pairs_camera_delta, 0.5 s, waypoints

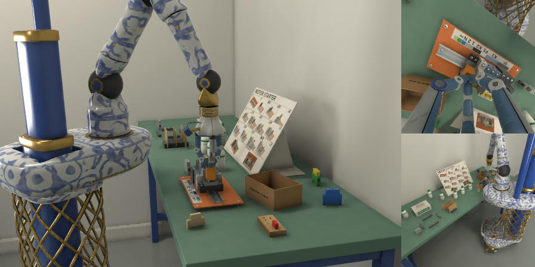R 30 90 1340, 2 97 24, -20 -23 95, 4, tips 0 -10 147, 8 5 146, -9 5 146. Base. Camera 516, -2 -97 -24

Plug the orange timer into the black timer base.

position x=+0 y=+18 z=+4 grip=+1 thumb thumb_x=+0 thumb_y=+0 thumb_z=+0 index index_x=+1 index_y=+2 index_z=+2 middle middle_x=+2 middle_y=+0 middle_z=+2
